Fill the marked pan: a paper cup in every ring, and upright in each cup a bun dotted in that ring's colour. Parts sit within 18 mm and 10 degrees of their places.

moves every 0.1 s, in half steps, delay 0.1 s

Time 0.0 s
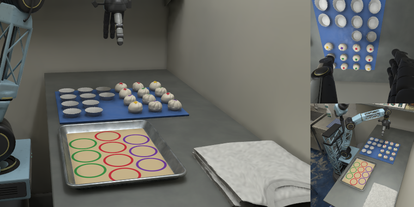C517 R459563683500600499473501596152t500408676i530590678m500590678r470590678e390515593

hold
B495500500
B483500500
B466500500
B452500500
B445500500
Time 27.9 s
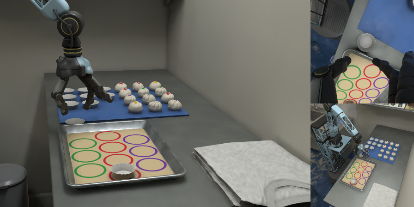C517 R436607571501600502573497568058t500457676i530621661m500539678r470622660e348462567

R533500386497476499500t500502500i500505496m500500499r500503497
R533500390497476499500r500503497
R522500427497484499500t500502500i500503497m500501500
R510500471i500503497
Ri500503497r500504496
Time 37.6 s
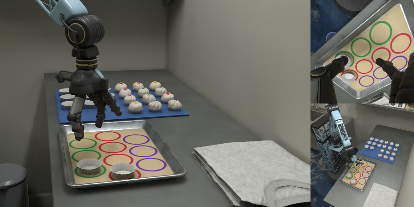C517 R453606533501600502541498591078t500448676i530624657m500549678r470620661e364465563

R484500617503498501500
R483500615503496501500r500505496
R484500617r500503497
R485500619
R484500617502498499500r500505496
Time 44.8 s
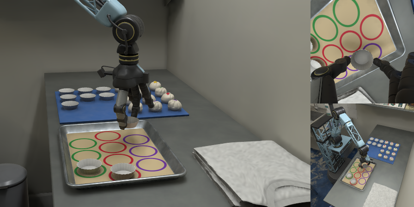C517 R484607548500600503534497594062t500455676i530622660m500541678r470619662e388474564

R553500394
R551502395
R547512404497500499500
R543526415
R532542438
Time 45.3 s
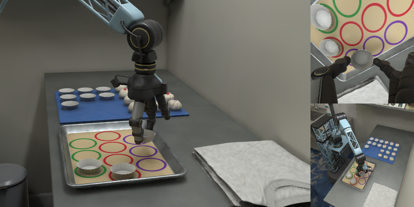C517 R496609523500600502534498594062t500455676i530622660m500541678r470619662e401483555

R520552459
R509552482
R502546495
R498532501
R499522503
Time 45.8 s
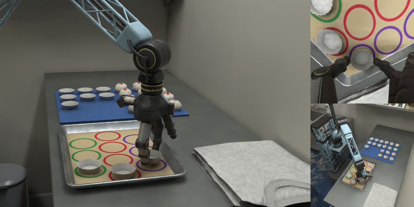C517 R499621517500600502534498594062t500455676i530622660m500541678r470619662e408488551

hold
hold
hold
R500500500
hold
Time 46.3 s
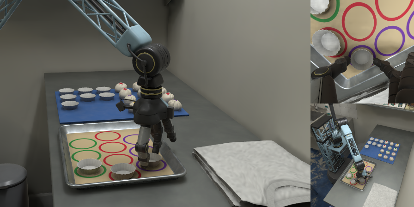C517 R499622517501600502534498594062t500455676i530622660m500541678r470619662e409489551

R500500500m500499500r500501499
R500498500t500499500m500499500r500501500
Rm500501500
Rr500501499
Rt500498500m500502500r500500501
Rt500498500m500502500r500501500
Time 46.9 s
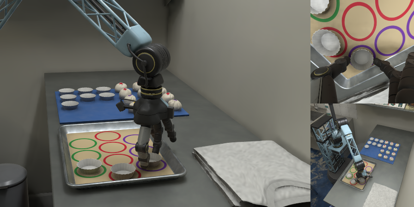C517 R499622517501600502534498594064t500454676i530622660m500542678r470620661e409489551

R500490500t500497500m500503500
R500472500t500494500i500501499m500507500r500502499
R494448510i500502498m500507500r500504497
R483426524r500504496
R469426546i500503497r500503497
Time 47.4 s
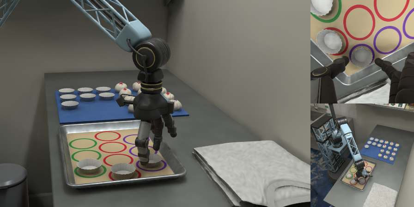C517 R498615519501600502534498594076t500449676i530621660m500549678r470621660e404485553

R451446568500498500500i500504496
R442476586e439460543
R436490593i500505496r500501499
R436498596501498502500i500503497
R435500594i500503497
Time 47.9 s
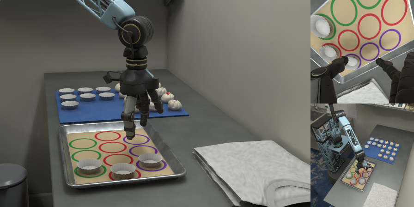C517 R485606537501600501533498595078t500448676i530623658m500550678r470624657e387474562

R435500594
R437500595501498502500
R435500594
R436500593503498501500
R435500594503498501500
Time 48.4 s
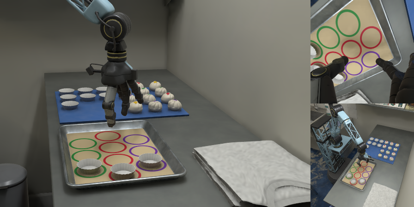C517 R469606561501600501531498595078t500448676i530625657m500550678r470624657e373468568

R437500595501496502500
R437500595
R436500596501496502500
R435500594
R435500594
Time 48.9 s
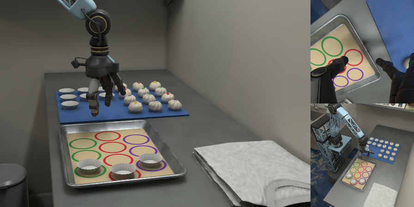C517 R450606587501600501528498596078t500448676i530625657m500550678r470624657e360465572

R436500593503498501500
R435500594
R435498594503496501500
R436500596
R437500595
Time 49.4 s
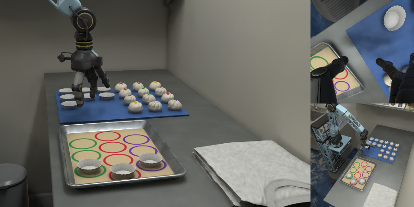C517 R435606608501600502527498596078t500448676i530625657m500550678r470624657e351463574

R436502593501498502500
R437504591
R443506584
R456508568
R469510546
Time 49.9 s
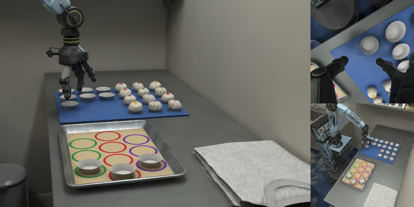C517 R420607631501600501526498597078t500448676i530625657m500550678r470624657e349463577

R483510524
hold
hold
R502500499
hold
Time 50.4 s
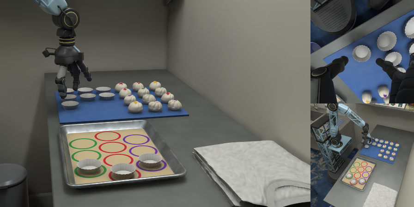C517 R417608635500600502526498597078t500448676i530625657m500550678r470624657e349463578

R500502500
R502512499
R502526499
R502540499
R501546497t500502500m500498500
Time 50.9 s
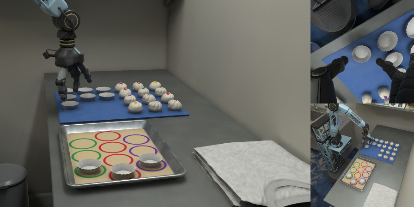C517 R417613635500600502526498597078t500448676i530625657m500550678r470624657e353464580

R502544499t500501500i500499501r500499501
R502534499i500497503r500498502
R500524500i500500501r500501500
R500514500t500501500i500499501m500498500r500499501
Ri500501499m500499500r500501499
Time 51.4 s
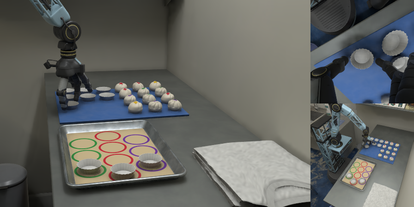C517 R417621635500600502526498597076t500449676i530624658m500548678r470625657e358465583

Ri500500499m500498500r500499500
Rt500501500i500500499r500501499
Rt500503500i500503498m500497500r500503497
Rt500505500m500495500
Rt500505500m500495500
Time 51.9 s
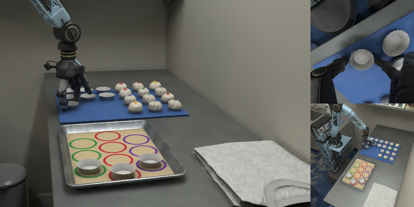C517 R417621635500600502526498597071t500451676i530621660m500546678r470620661e358465583

Rt500505500m500495500
Rt500505500m500496500
Rt500501500m500498500
Ri500498502r500503497
Ri500496503r500503498
R500492500i500496504r500502498
R500478500t500501499m500497499
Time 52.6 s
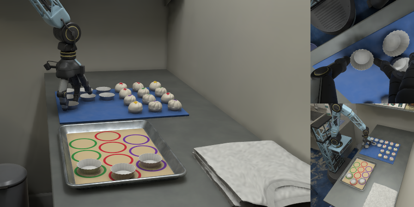C517 R417621635500600502526498597064t500454676i530622659m500542678r470621661e358465583

R499456498i500498502r500499500
R499442498i500500499r500498501
R498440501t500502500i500501499m500499500
R501452502i500499500
R500474500i500499501
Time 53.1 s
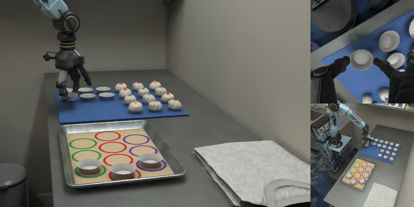C517 R417609635501600502525497597063t500454676i530621660m500541678r470619661e349463578

R500490500m500498500
hold
hold
Rr500500501
R505500491
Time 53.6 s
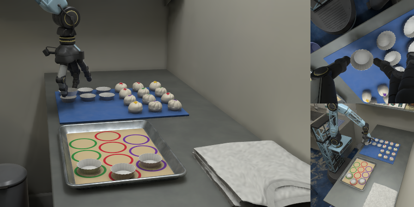C517 R417607635500600502526498597063t500455676i530620661m500541678r470619661e349463577

R513500476
R525500450r500501499
R540500423
R550500402
R554500391499502498500
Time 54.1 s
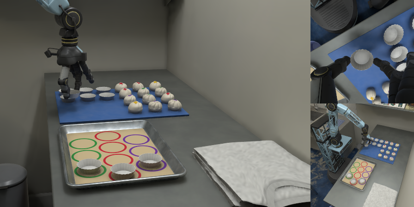C517 R425607621500600503525497597062t500455676i530620661m500541678r470619662e349463574

R554500391499504498500
R554500391
R556500391498502501500
R556500391497502499500
R554500391497504499500
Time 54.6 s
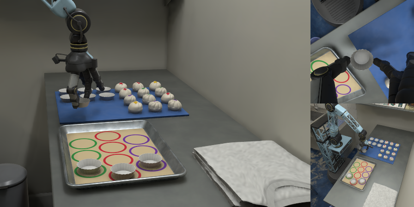C517 R437607597500600503527497596062t500455676i530620661m500541678r470619662e352463571

R554500391497504499500
R554500391497504499500
R556500392
R555500393497504499500
R554500391
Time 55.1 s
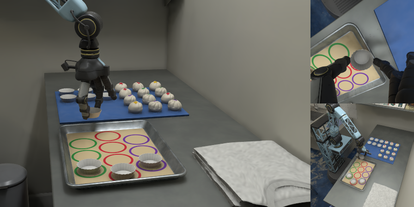C517 R451607569500600503530497595062t500455676i530620661m500541678r470619662e362465568

R556500391499504498500
R554500391
R554500391e557518484
R553498394497502499500
R551506399
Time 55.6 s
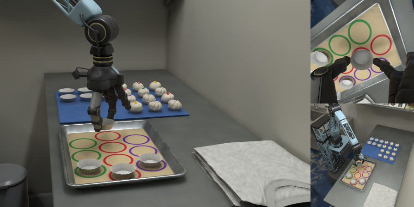C517 R467607540500600503532497595062t500455676i530620661m500541678r470619662e376469563

R546518407
R539534425499502498500m500498500
R528548448
R515552472
R504550489
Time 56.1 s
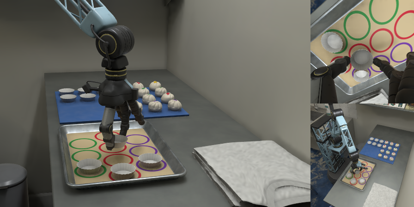C517 R475616523501600503533497594062t500455676i530620661m500540678r470619662e390476556

R500540500
R498528501
R500516500
Rt500502500
hold
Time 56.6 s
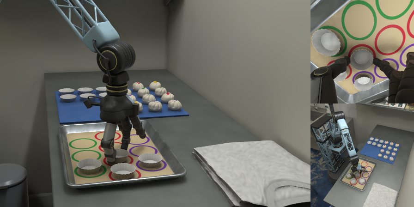C517 R475623523501600502533497594061t500455676i530620661m500540678r470619662e393478555

hold
R500498500t500501500m500499500r500502499
Rt500499500m500499500r500501500
Rm500501500
Rt500498500
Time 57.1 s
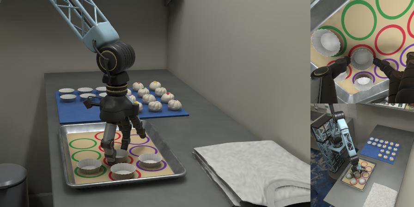C517 R475622523501600502533497594063t500455676i530620661m500541678r470619662e393478556

Rt500498500m500502500r500499501
R500496500t500499500m500500499
R500480500t500497500m500503500
R499460503t500494500i500502499m500507500r500502498
R494434519t500493500i500503497m500508500r500504497
R486420540t500495500i500504497r500505496
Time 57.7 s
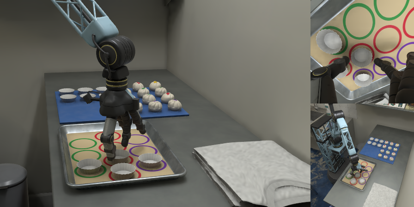C517 R475615524501600502533497594074t500450676i530621660m500547678r470619662e389475557

R478434573t500498500i500503497r500505495
R471460596501498502500r500503497
R467486610i500501499r500503497
R466496612r500503497
R464500613
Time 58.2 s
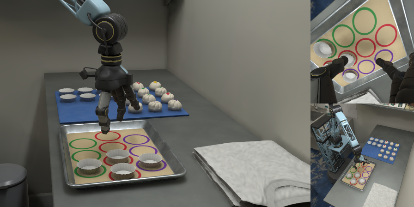C517 R468605547501600502533498594078t500448676i530624657m500550678r470621661e375469564

R465502615501498502500
R464500613r500503497
R466500612501496502500r500503497
R466500612r500503497
R466500612r500503497
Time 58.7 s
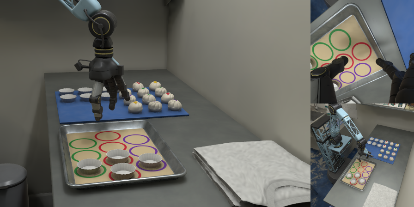C517 R459606575500600501531499595078t500448676i530625657m500550678r470618663e366466570

R464500613502498499500r500503497
R466498612502496499500
R464500613r500505496
R467500614503496501500r500506495
R466500612r500505496
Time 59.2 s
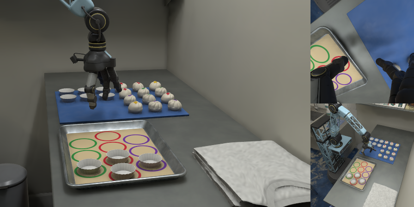C517 R449606604501600501529498596078t500448676i530625657m500550678r470618663e361465576

R466500612r500505496
R464500613501498502500r500505496
R464500613r500505496
R464500613503496501500
R466500612
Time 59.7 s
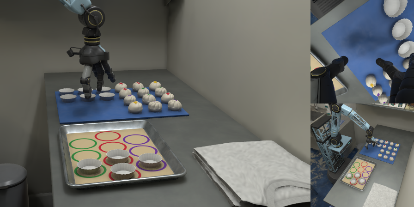C517 R440606632500600501527498596078t500448676i530625657m500550678r470623658e362466582

R466500612r500502498e506508539
R465502611500498500500
R467504605
R470508593
R480512568
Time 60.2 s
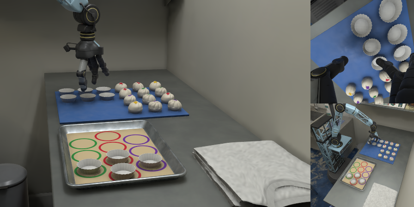C517 R431607660501600501526499597078t500448676i530625657m500550678r470623659e364468593

R487512542503498501500
R495506518
hold
hold
hold
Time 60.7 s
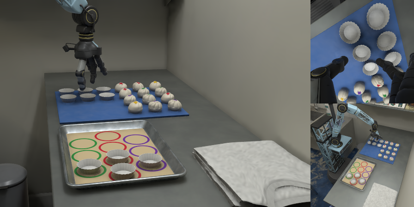C517 R430608664500600502525498597078t500448676i530625657m500550678r470623659e366469595

hold
hold
R500514500
R500528500
R500542500
R502546499t500502500m500498500r500502498
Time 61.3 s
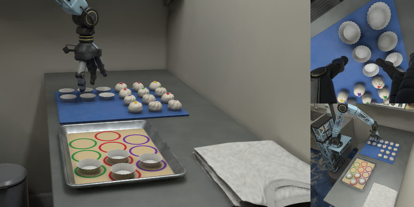C517 R430612664500600502525498597078t500448676i530625657m500550678r470623659e368471597

R501544497t500501500i500499501r500501499
R502536499i500497502r500500499
R499524498t500502500i500501500m500498500r500502498
R500516500i500500501r500502498
Rt500501500i500502498r500505496
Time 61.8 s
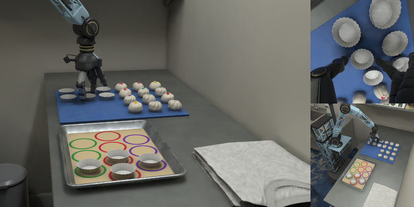C517 R430621664500600502525498597075t500449676i530623658m500548678r470620661e372473600

Rt500501500i500499501m500498500r500504496
Rt500501500i500501499m500499500r500504496
Rt500503500i500503497m500497500
Rt500505500m500495500
Rt500505500
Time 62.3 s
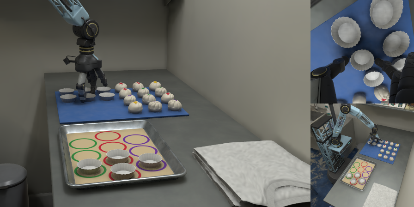C517 R430621664500600502525498597071t500451676i530622660m500545678r470624657e372473600

Rt500505500m500495500
Rt500501500m500499500
Ri500503497m500498500r500498502
R500494500i500502498r500497503
R500486500t500501500r500496504
R500468500i500502498
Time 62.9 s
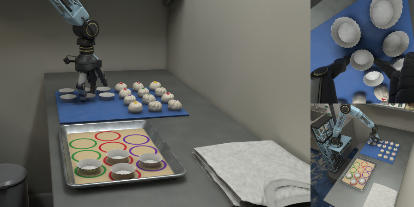C517 R430620664500600502525498597065t500454676i530619662m500542678r470622659e371473600

R499448498
R499438498r500500499
R497446499r500501499
R500464500
R501482502
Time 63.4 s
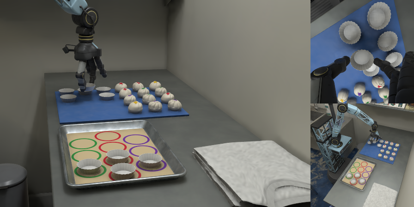C517 R430608664500600502525497597065t500454676i530618663m500542678r470619662e366469595

hold
R500500500t500502500m500498500
hold
R500500496
R503500483
